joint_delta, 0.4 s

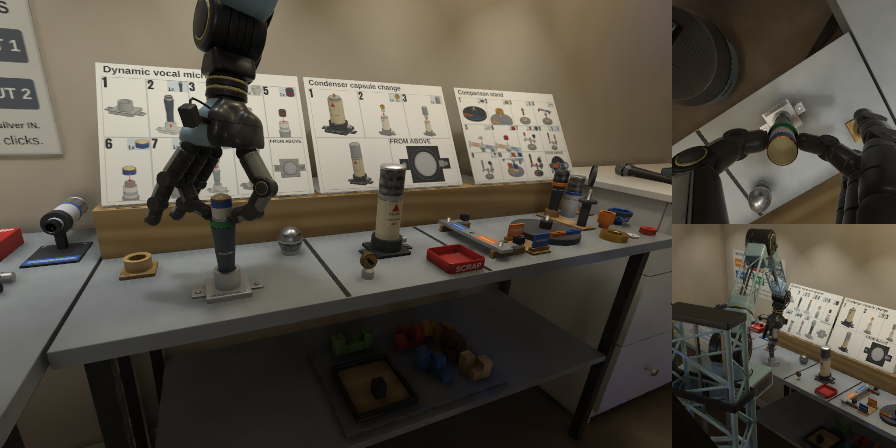R joints -10 41 2 100 14 45 -35, 695 185 126, -13 18 -98, 81 59 0, 31, tips 0 -30 158, 30 97 176, 0 25 160, -30 103 174. Torso joints 505. Camera 208 376 293, 71 -62 -33, -65 -76 3

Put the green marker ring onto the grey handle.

R500502501500500497500485t500505498i500500500m500492497r500505496
